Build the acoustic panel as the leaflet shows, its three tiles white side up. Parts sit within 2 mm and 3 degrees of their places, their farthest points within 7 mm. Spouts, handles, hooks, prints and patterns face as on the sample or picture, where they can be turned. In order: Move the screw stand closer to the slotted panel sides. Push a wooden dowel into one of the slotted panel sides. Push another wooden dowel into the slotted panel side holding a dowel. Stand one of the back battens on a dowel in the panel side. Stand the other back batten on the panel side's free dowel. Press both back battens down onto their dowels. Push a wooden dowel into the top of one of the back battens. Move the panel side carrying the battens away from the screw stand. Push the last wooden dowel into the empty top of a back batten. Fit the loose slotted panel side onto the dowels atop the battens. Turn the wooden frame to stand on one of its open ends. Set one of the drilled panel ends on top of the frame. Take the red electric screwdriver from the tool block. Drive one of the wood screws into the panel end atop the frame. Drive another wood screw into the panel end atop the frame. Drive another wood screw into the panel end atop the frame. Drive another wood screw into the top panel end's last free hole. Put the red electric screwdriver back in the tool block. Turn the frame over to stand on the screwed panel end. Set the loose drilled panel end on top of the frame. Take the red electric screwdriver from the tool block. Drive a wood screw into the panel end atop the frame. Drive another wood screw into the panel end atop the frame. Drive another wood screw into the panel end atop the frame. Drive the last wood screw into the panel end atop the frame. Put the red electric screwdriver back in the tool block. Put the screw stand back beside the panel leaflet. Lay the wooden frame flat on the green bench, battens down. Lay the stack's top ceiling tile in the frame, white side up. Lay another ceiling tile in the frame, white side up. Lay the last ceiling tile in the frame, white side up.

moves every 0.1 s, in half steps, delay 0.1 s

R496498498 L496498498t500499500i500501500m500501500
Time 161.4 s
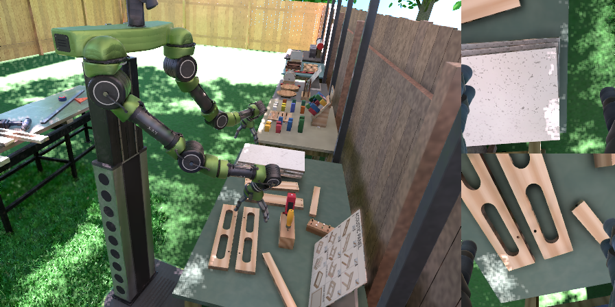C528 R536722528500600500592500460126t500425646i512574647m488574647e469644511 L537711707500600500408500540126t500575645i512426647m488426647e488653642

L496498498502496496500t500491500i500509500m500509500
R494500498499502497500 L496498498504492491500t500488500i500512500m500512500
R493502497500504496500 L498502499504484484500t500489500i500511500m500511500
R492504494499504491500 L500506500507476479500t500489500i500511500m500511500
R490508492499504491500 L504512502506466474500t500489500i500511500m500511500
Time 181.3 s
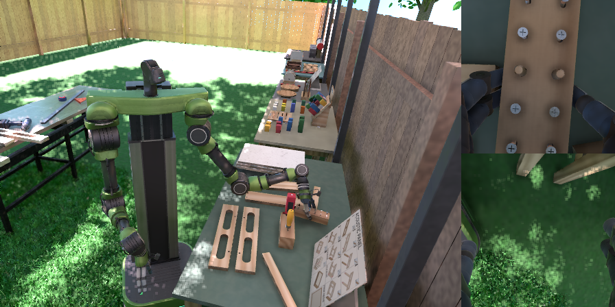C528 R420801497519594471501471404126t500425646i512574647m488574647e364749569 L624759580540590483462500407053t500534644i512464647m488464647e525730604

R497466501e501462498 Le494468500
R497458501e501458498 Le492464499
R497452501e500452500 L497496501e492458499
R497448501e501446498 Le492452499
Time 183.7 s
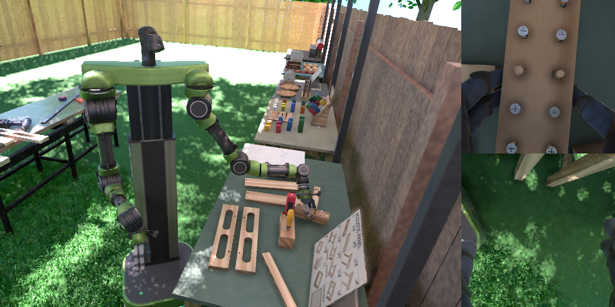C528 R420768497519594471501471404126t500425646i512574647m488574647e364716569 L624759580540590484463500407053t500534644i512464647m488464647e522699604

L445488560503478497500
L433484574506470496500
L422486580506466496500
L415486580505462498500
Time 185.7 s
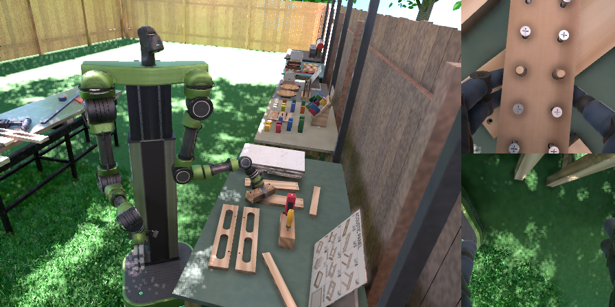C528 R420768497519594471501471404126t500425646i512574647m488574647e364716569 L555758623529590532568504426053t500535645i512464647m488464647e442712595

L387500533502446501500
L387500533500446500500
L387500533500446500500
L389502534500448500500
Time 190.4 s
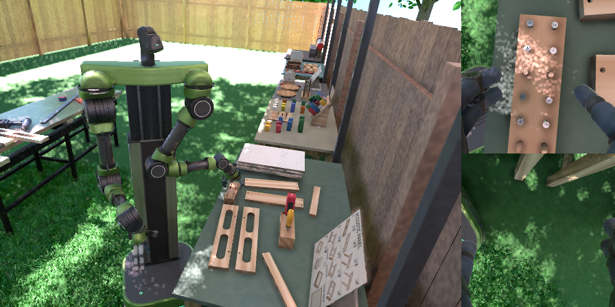C528 R419768497519594471501471404126t500425646i512574647m488574647e364716569 L518754632503592540597507476068t500544646i512458647m488458647e419699582

L505482450464518529500t500488500i500512500m500512500
L502486449464520530500t500488500i500512500m500512500
L500488448461520532500t500488500i500512500m500512500
L498486452461522532500t500487500i500513500m500513500
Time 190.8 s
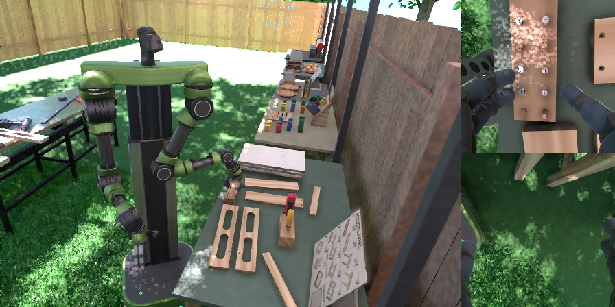C528 R419768497519594471501471404126t500425646i512574647m488574647e364716569 L518752624492597523592516465039t500528646i512473647m488473647e427704585

L498486454462522530500t500487500i500513500m500513500
L495492459464522529500t500489496i500509497m500509497
L493504465468520526500t500497500i500503500m500503500
L495522476475516520500t500491497i500507498m500507498
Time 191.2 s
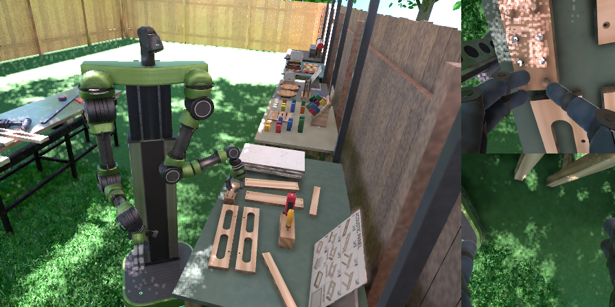C528 R419768497519594471501471404126t500425646i512574647m488574647e364716569 L518751617479598507585522452014t500515644i512484645m488484645e437709588

L495534485t500480491i500516494m500516494
L498532495t500497499i500503499m500503499
Lt500507503i500496502m500496502
Lt500512506
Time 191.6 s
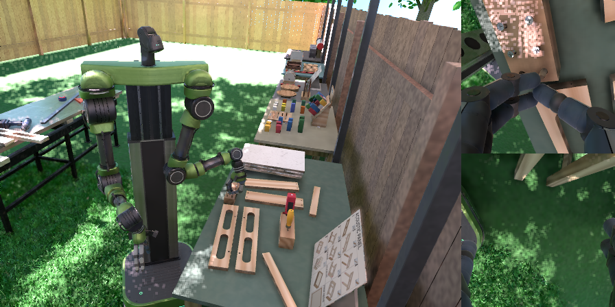C528 R420768497519594471501471404126t500425646i512574647m488574647e364716569 L517756615474597501582522447002t500509642i512490644m488490644e439710589

hold
Li500498501m500498501
L500500500
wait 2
L498510499
L496518498
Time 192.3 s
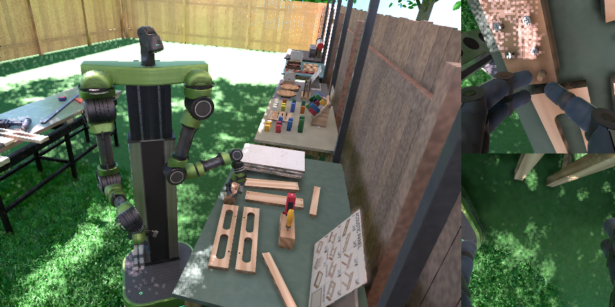C528 R419768497519594471501471404126t500425646i512574647m488574647e364716569 L517756615474597501582522447013t500515646i512486647m488486647e439710589

L496526498
L496526498
L498520499
hold
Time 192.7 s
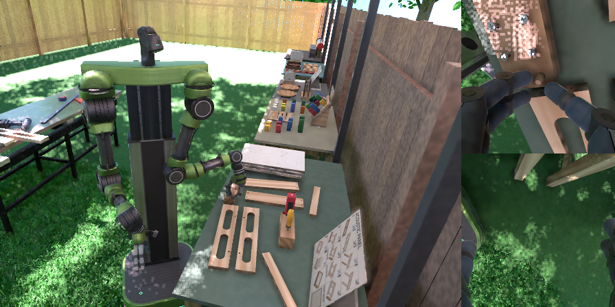C528 R419768497519594471501471404126t500425646i512574647m488574647e364716569 L517759614474597501582522447012t500514645i512486647m488486647e439710589

Lt500502501
Lt500503501
Lt500504502
Lt500505502
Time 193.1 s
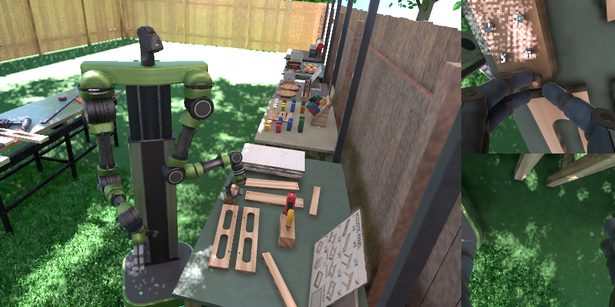C528 R419768497519594471501471404126t500425646i512574647m488574647e364716569 L517759614475597501582522447010t500513644i512486647m488486647e438710589

hold
Lt500506503
Lt500507503
L497502503
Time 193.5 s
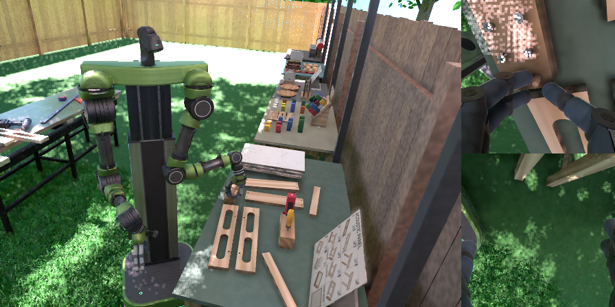C528 R419768497519594471501471404126t500425646i512574647m488574647e364716569 L517759614475597501582521447010t500513644i512486647m488486647e438710589

L497498503t500507503
L496496505t500508503
L496498505
L496504505
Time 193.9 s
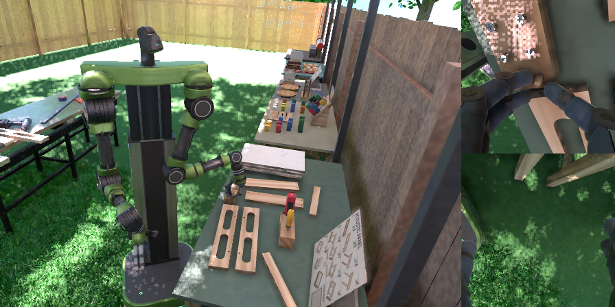C528 R419768497519594471501471404126t500425646i512574647m488574647e364716569 L517759614475597501582522447013t500516646i512486647m488486647e438710589

L497510503
L499512502
hold
hold
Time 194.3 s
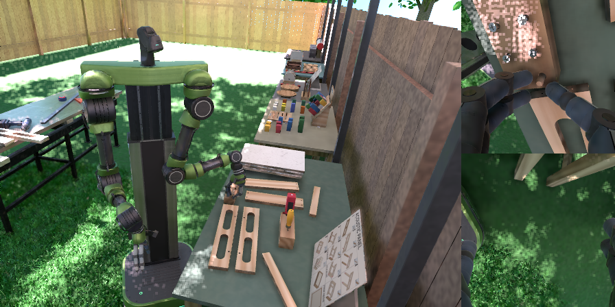C528 R419768497519594471501471404126t500425646i512574647m488574647e364716569 L517759614475597501582522447013t500516646i512486647m488486647e439710588

L497510503
L497510503
hold
hold
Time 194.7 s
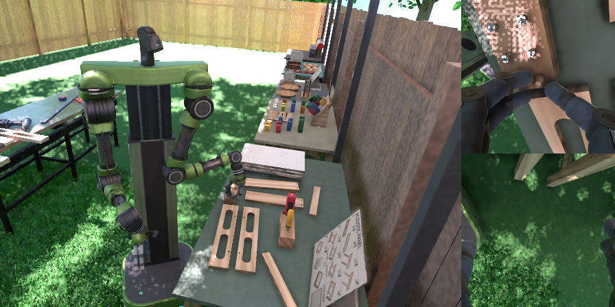C528 R419768497519594471501471404126t500425646i512574647m488574647e364716569 L517759614475597501582521447013t500516645i512486647m488486647e438710588

hold
Lt500497501i500505500m500505500
Lt500496500
Lt500495500i500505500m500505500
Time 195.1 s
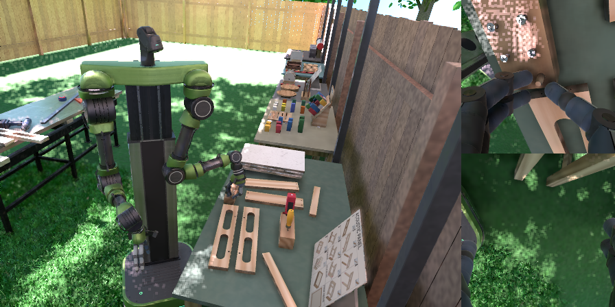C528 R419768497519594471501471404126t500425646i512574647m488574647e364716569 L517759614475597501582521447007t500513645i512489647m488489647e438710588

Lt500496500i500505500m500505500
Lt500497501i500505500m500505500
Lt500501501i500501500m500503500
Lt500497498i500505497m500503498
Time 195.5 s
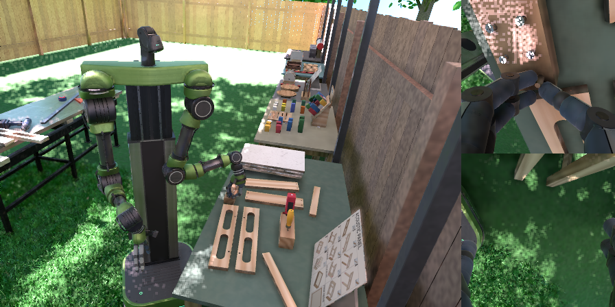C528 R419768497519594471501471404126t500425646i512574647m488574647e364716569 L517759615475597501582522447000t500509645i512491648m488493647e439710588

Lt500493496i500509495m500505496
Lt500490495i500511495m500507496
hold
Lt500492497
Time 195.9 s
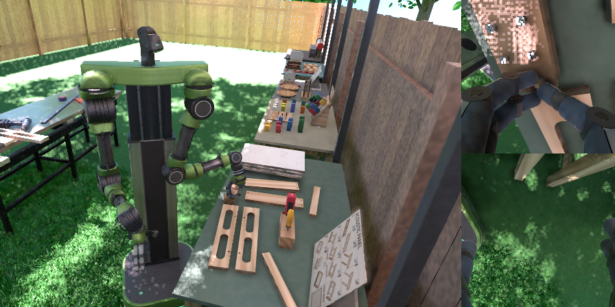C528 R419768497519594471501471404126t500425646i512574647m488574647e364716569 L517760615474597501582522447000t500507643i512491646m488498644e438710588

hold
hold
L497486501i500511495
L498470499
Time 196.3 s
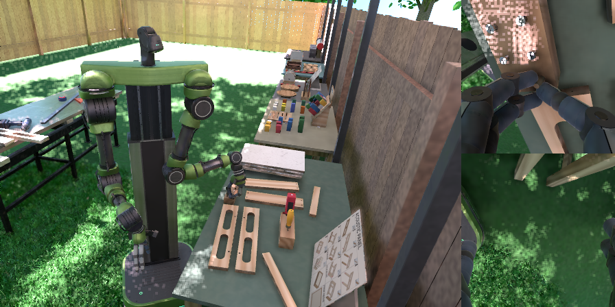C528 R419768497519594471501471404126t500425646i512574647m488574647e364716569 L517760615474597501582522447000t500507643i512491647m488498644e438710588

L500452496
L504444484497504501500
L514448456494512504500
L523454423491522507500
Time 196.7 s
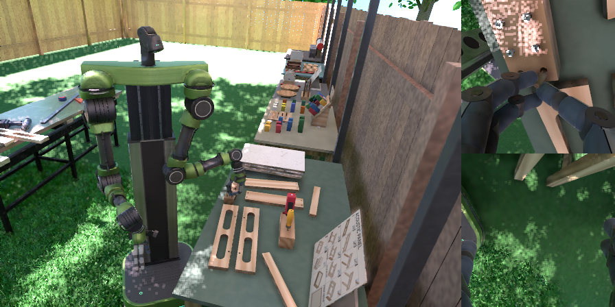C528 R419768497519594471501471404126t500425646i512574647m488574647e364716569 L517753612474597501581522445000t500507644i512491647m488498644e439710590

L531464389489530511500
L533474368487536510500
L530482354487540510500
L526488348488542508500
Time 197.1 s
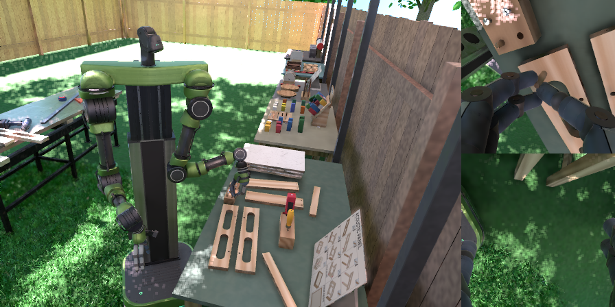C528 R419768497519594471501471404126t500425646i512574647m488574647e364716569 L521748598470595501571523433000t500507644i512491647m488498644e444712600

L521492344488542508500
L515496342489542506500
L509498342490544504500
L503502341493544501500
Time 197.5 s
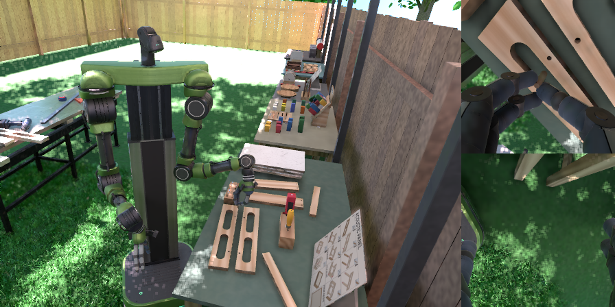C528 R420768497519594471501471404126t500425646i512574647m488574647e364716569 L525747575466594503554522418000t500507644i512491647m488498644e455715606

L495502340494546500500
L488504341494546498500
L479506342496546494500
L472510343499546491500
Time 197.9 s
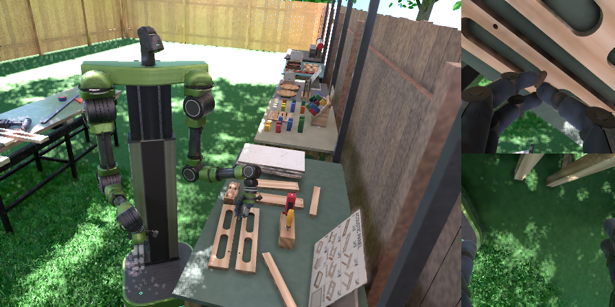C528 R420768497519594471501471404126t500425646i512574647m488574647e364716569 L525747551468594509533520408000t500507644i512491647m488498644e467716604

L460514345501546487500
L451518350503546486500
L442526362504544484500
L439534380505540483500
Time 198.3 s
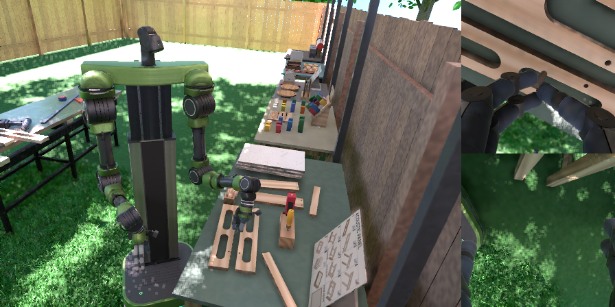C528 R420768497519594471501471404126t500425646i512574647m488574647e364716569 L519750528476596518511521403000t500507644i512491647m488498644e475715595

L449542414504528484500
L465544449
L481536477500508494500
Lt500493497i500512495
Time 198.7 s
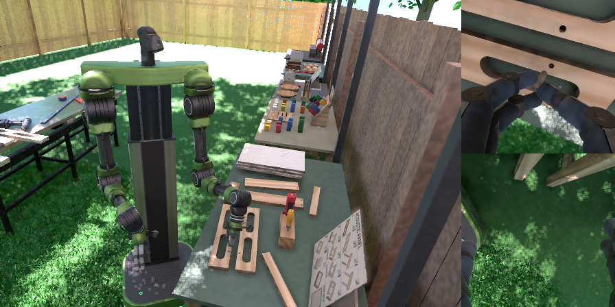C528 R419768497519594471501471404126t500425646i512574647m488574647e364716569 L512757514487596523498523403000t500507644i512491647m488498644e476715591

L498510499498502499500
hold
L499500502
hold
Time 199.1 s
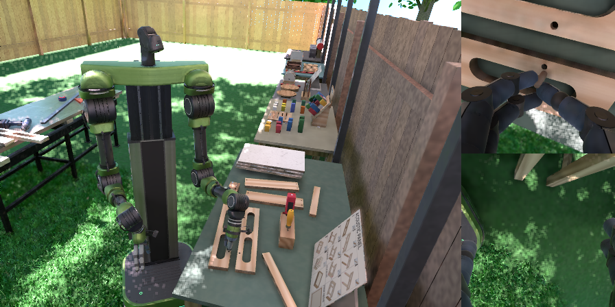C528 R420768497519594471501471404126t500425646i512574647m488574647e364716569 L512758514487596523497523403000t500507644i512491647m488498644e476715591

hold
hold
hold
L497496501
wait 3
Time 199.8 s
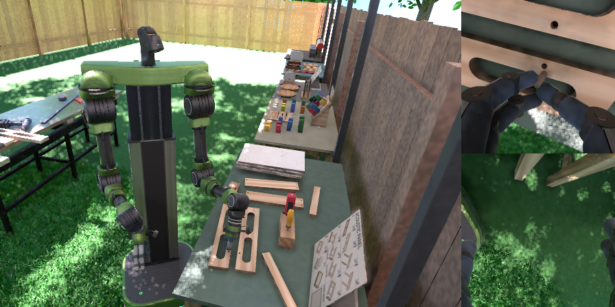C528 R420768497519594471501471404126t500425646i512574647m488574647e364716569 L512758514487597523497523403000t500507644i512491647m488498644e475715591

hold
L499508502509500493500
L498516499518500488500
L498518499520500489500
hold
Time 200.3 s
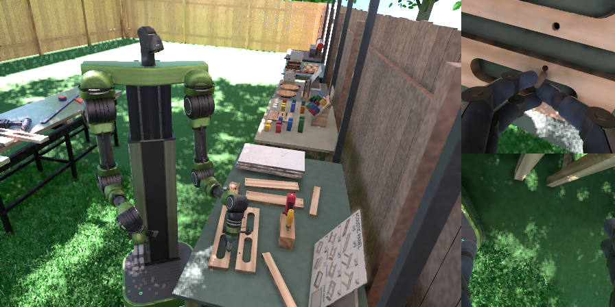C528 R420768497519594471501471404126t500425646i512574647m488574647e364716569 L512760514491595529498529404000t500507644i512491647m488498644e476715590

hold
hold
hold
hold
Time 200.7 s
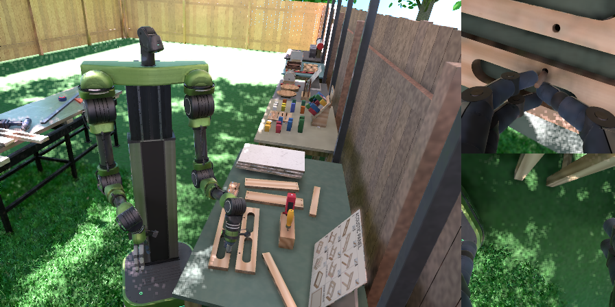C528 R420768497519594471501471404126t500425646i512574647m488574647e364716569 L512760514492595532498532405000t500507644i512491647m488498644e476714589

L498502504
L498508504
L498512504
L498512504
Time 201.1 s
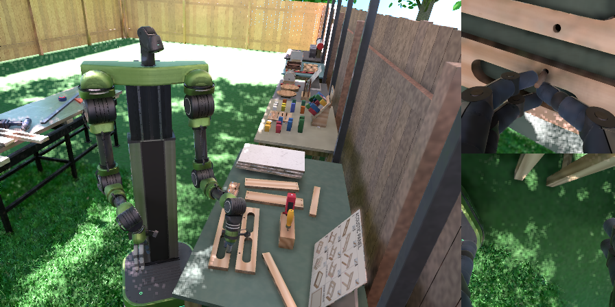C528 R420768497519594471501471404126t500425646i512574647m488574647e364716569 L512761514492594532498532405000t500507644i512491647m488498644e476715589

L499508502
hold
L499502502
Li500513494
hold
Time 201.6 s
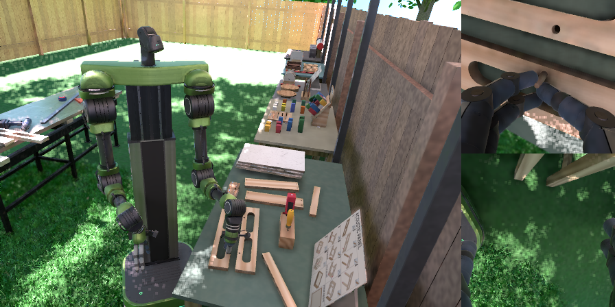C528 R419768497519594471501471404126t500425646i512574647m488574647e364716569 L512762514492595532498532405000t500507644i512491646m488498644e476715589

hold
L499506502
L499510502
L499512502
L498514504
hold
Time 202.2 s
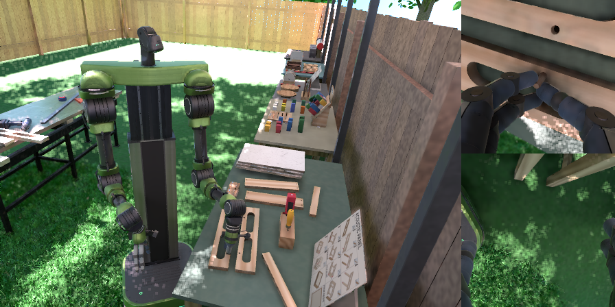C528 R419768497519594471501471404126t500425646i512574647m488574647e364716569 L512763514492595532498532405000t500507643i512491646m488498644e476715589

hold
hold
hold
L499504502
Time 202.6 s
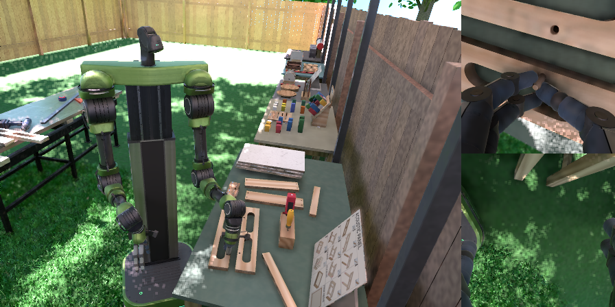C528 R419768497519594471501471404126t500425646i512574647m488574647e364716569 L512764514492595532498532405000t500507644i512491647m488498644e476715589

hold
Lt500496499i500510496
L499500502t500499500i500504499m500501500
L499498502t500501500i500499500m500499500
L499492502t500502500i500498500m500498500
L499486502t500503500i500497500m500496500
L499476502t500504500i500497500m500496500
L499468502498500499500
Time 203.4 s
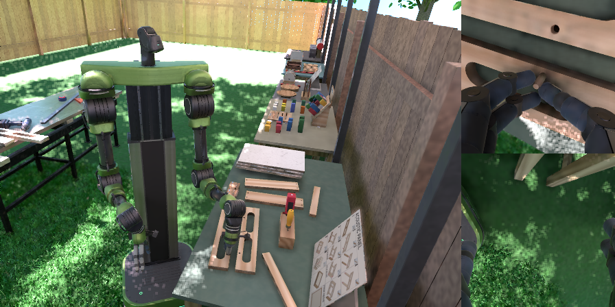C528 R420768497519594471501471404126t500425646i512574647m488574647e364716569 L512762514492595532498532405003t500511644i512487647m488494644e476715589

L498468495493498501500m500496501
L494472489487498505500t500502501i500499500m500494502
L491482485485498509500t500503502m500494502
L491492485485498509500m500495501
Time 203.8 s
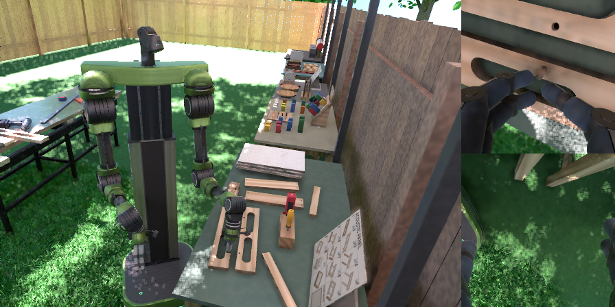C528 R420768497519594471501471404126t500425646i512574647m488574647e364716569 L511758513490596526498526404009t500514645i512486647m488489646e476715590

L494506489489498506500t500502501m500496501
L496518494i500499500
L498526499t500501500
L499530502
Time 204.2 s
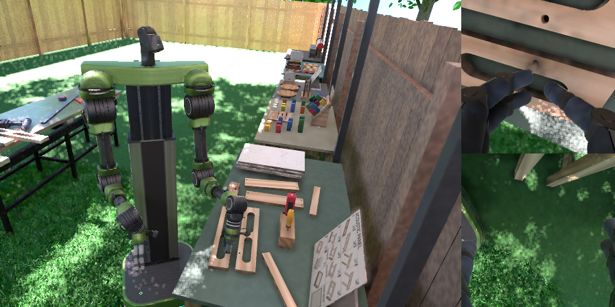C528 R419768497519594471501471404126t500425646i512574647m488574647e364716569 L510760511487597522499522403013t500515646i512484647m488486646e476715590

L498530504
L498536506
L498538506i500502500
L498540506i500502501
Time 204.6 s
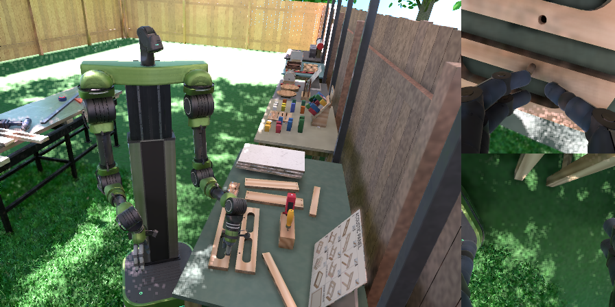C528 R419768497519594471501470404126t500425646i512574647m488574647e364716569 L510762511488597523499523403014t500515645i512483645m488486646e476715590

hold
L498536506
Li500504504
Li500504505
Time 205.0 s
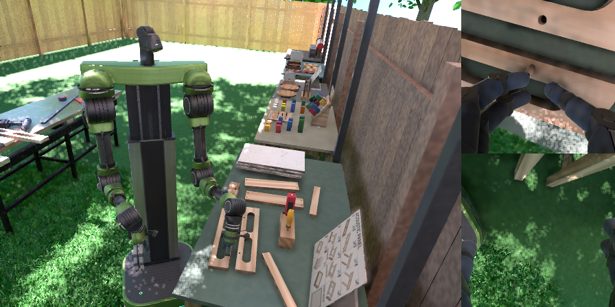C528 R419768497519594471501470405126t500425646i512574647m488574647e364716569 L510763511489597523499523403014t500515645i512483643m488486646e476715590

Li500505505
Li500505506
L500532506i500506506
L500522506
L500508506i500506505
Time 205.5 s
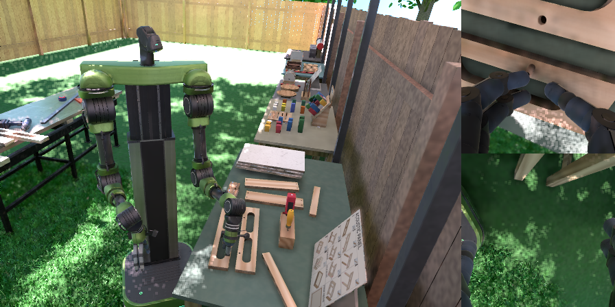C528 R419768497519594471501470405126t500425646i512574647m488574647e364716569 L510762511490597523500523403014t500515645i512483645m488486646e476715590

L498490504i500506504
L499472502
L499462502
L499458502
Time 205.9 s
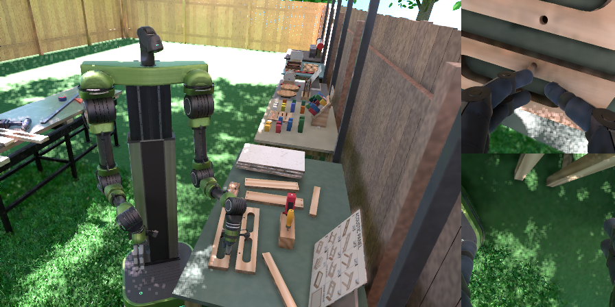C528 R420768497519594471501471404126t500425646i512574647m488574647e364716569 L511760511488597523499523403012t500515645i512488650m488486646e476715590

L499466502i500499498
Li500497497
L499490502i500496497
hold
